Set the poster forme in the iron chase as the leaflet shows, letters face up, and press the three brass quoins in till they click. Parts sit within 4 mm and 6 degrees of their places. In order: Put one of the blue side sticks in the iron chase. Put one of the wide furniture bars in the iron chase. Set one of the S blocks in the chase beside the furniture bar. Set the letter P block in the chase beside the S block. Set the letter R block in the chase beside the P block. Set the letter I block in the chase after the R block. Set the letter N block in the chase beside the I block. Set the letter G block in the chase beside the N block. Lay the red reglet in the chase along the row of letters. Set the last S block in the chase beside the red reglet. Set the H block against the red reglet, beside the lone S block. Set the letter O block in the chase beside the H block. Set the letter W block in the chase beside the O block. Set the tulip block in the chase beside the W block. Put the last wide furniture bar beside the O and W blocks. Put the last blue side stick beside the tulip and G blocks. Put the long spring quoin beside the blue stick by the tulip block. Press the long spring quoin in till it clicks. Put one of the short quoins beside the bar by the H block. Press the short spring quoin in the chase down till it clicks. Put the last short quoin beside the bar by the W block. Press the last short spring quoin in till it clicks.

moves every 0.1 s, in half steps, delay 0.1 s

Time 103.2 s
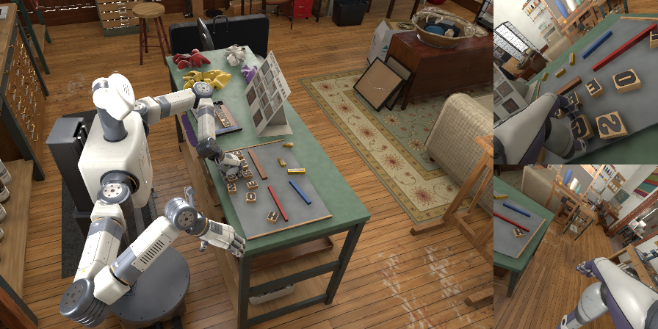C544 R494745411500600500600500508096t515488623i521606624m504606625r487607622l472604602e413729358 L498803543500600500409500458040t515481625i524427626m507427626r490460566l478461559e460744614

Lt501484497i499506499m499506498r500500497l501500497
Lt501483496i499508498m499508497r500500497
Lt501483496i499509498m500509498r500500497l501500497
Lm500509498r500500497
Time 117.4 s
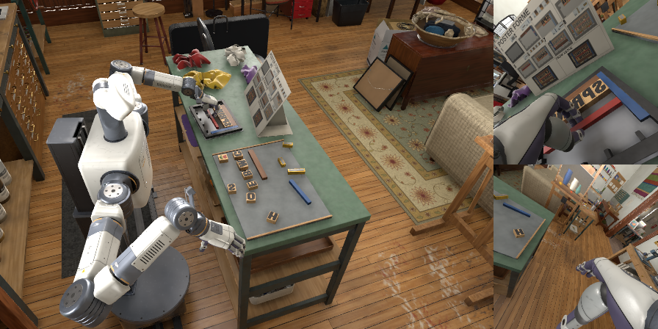C544 R494745411500600500600500508096t515488623i521606624m504606625r487607622l472604602e413729358 L466804653500600500409500459008t515465624i524442625m506442625r490458556l478458551e366730633

L504518495t502488496i498506498m500506498r500499500
L502508496t500496499i499502499m500502499
L501504497t500501500i500499500m500499500r500501500e498510501
Lt500503500i501497500m500497500r500501500e502508499
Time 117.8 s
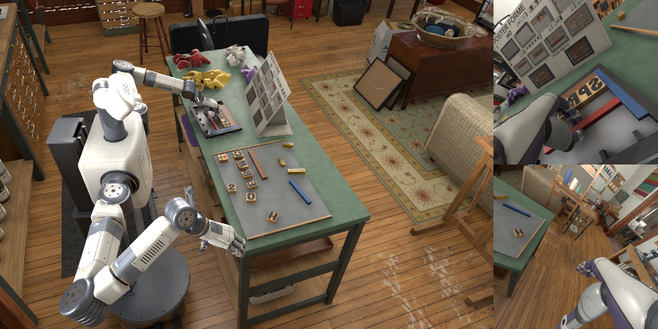C544 R494745411500600500600500508096t515488623i521606624m504606625r487607622l472604602e413729358 L466806652500600500409500459010t515466624i524441625m506441625r490458556l478458551e366731634

L500502500502500496500t500501500i501500500m500499500
L493496500512498477500t500502500i500498500m500498500
Re500498500 L486490496522498455500i500498500m500498500r500500502l500501501e424542461
L482486492526500441500t500506500i500493500m500493500r500500503l500502504e401590437
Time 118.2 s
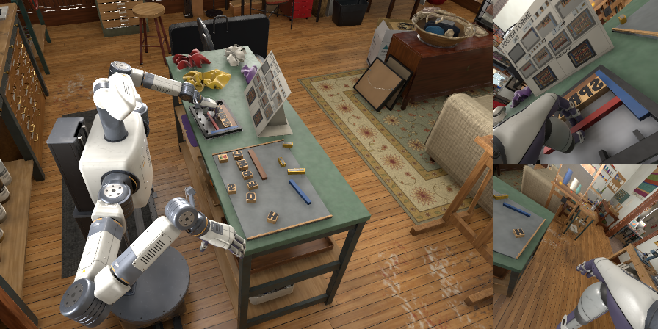C544 R495745411500600500600500508096t515488623i521606624m504606625r487607622l472604602e413729358 L466806653515599508410517459015t515468624i524439625m506438625r490458557l478458551e359734630

L483490491527502438500t500506500i500494500r500501503l500501503e403630417
L491496492520502451500i500495500m500495500r500501506l501501505e431622422
L498502492511500475500e468572454
Lt500501500r500500504l500500503e492522486
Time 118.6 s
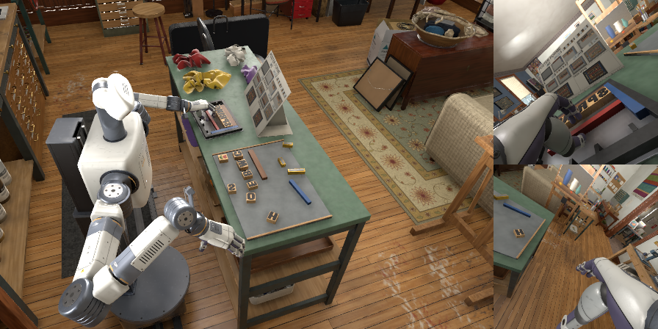C544 R494745411500600500600500508096t515488623i521606624m504606625r487607622l472604602e413728358 L465804652546587520421550464027t515474624i524432625m506432625r490460563l478460557e345755617

Lr500500502l500500502
Lr500500502
hold
Ll501500501
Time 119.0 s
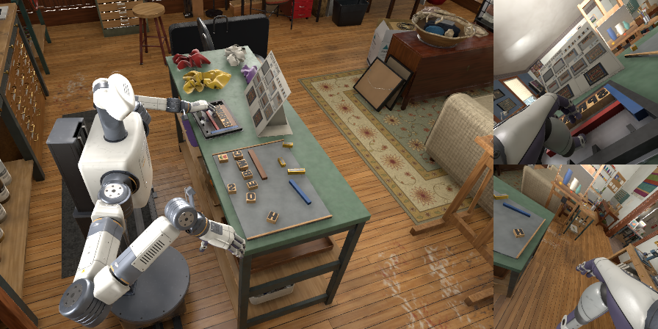C544 R494745411500600500600500508096t515488623i521606624m504606625r487607622l472604602e413729358 L465804651546587521421550464028t515474624i524432625m506432625r490460566l478460558e345755617

L506500503
L516500507l500501501
L525500511
L529498511
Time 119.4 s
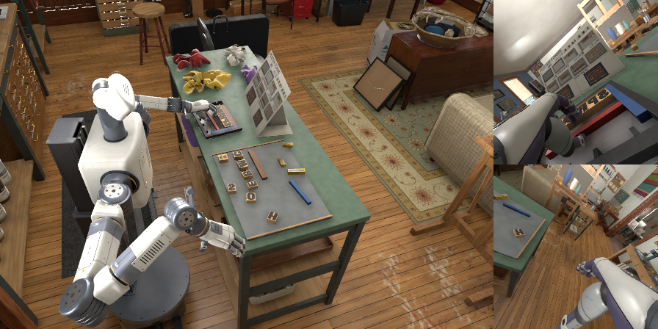C544 R494745411500600500600500508096t515488623i521606624m504606625r487607622l472604602e413729358 L467804653545587521421550464028t515474624i524432625m506432625r490460566l478461560e348755619

L529500511
L528500512l501500500
L527500510
L524500509
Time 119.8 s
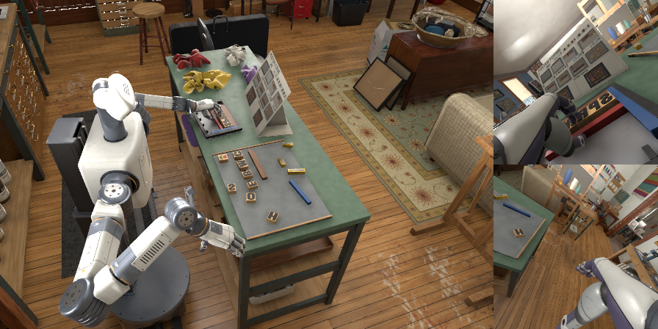C544 R494745411500600500600500508096t515488623i521606624m504606625r487607622l472604602e413729358 L473804655545587521421550464028t515474624i524432625m506432625r490460566l479461560e353756622

L520500507
hold
hold
hold
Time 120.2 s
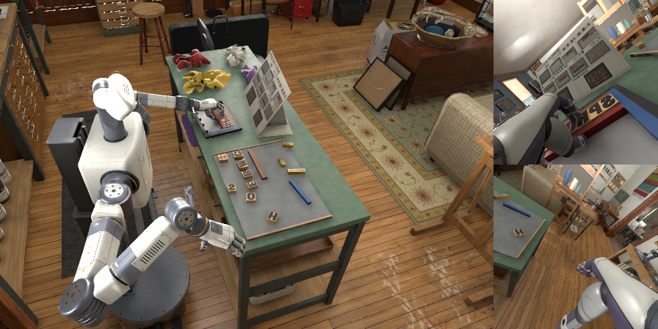C544 R494745411500600500600500508096t515488623i521606624m504606625r487607622l472604602e413729358 L476804656545587521421550464029t515475624i524432625m506432625r490460566l479461560e355756624

L497476499
L497454499
L499444498
L503448498
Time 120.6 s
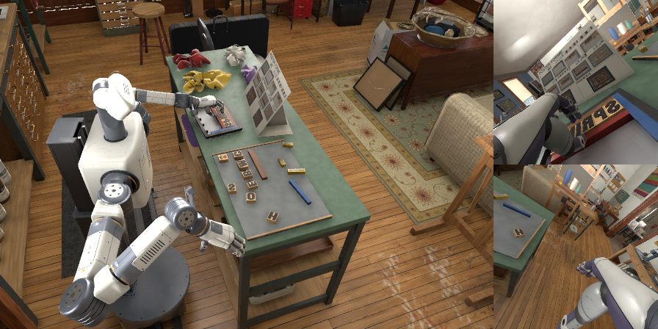C544 R494745411500600500600500508096t515488623i521606624m504606625r487607622l472604602e413729358 L475797656545587521421550464028t515475624i524432625m506432625r490460566l479461560e354751625

L503468501
L503488501
hold
hold
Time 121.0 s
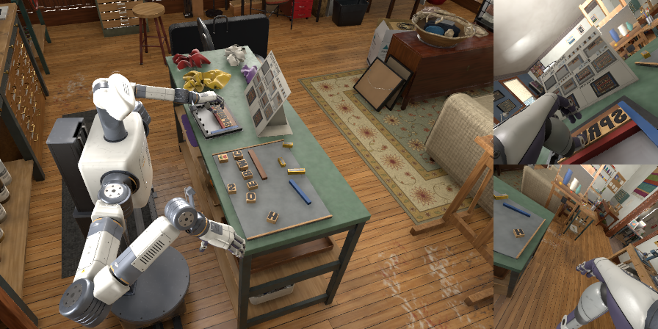C544 R494745411500600500600500508096t515488623i521606624m504606625r487607622l472604602e413729358 L476793656545587521421550464028t515475624i524432625m506432625r490460566l479461560e354748626

hold
B501496500
B504485500
B508471500
B511457500
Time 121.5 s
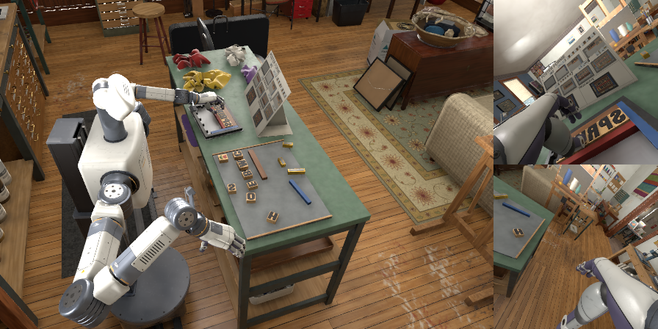C544 R495744408500600499600500508096t515488623i521606624m504606625r487607622l472604602e415729352 L477793653546587520421550464028t515475624i524432625m506432625r490460566l479461560e356748620

B514448500
B515445499
B514447499
B512454500
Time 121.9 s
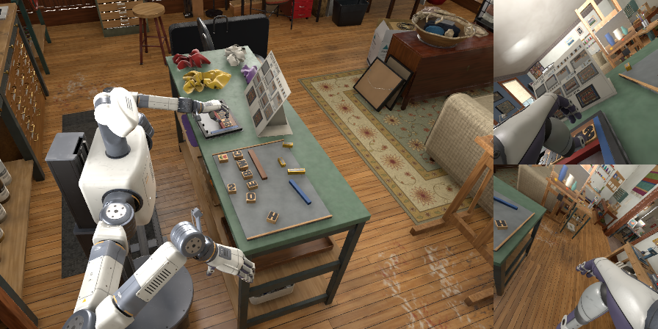C544 R504745385500600500600500508096t515488623i521606624m504606625r487607622l472604602e422729330 L485792630545587521421550464028t515475624i524432625m506432625r490460566l479461560e364748598

B509466500
B505481500
hold
L496504509
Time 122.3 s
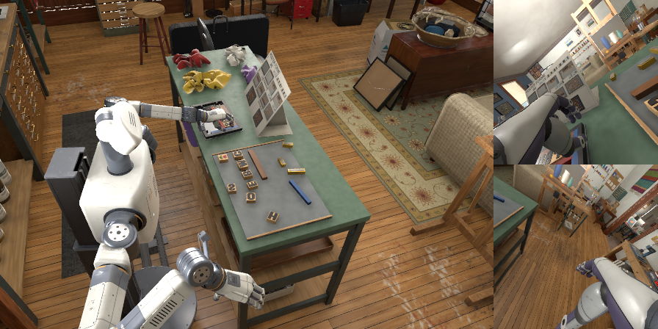C544 R508745371500600500600500508096t515488623i521606624m504606625r487607622l472604602e426729320 L490792617545587521421550464028t515475624i524432625m506432625r490460566l479461560e368748588

hold
hold
hold
hold
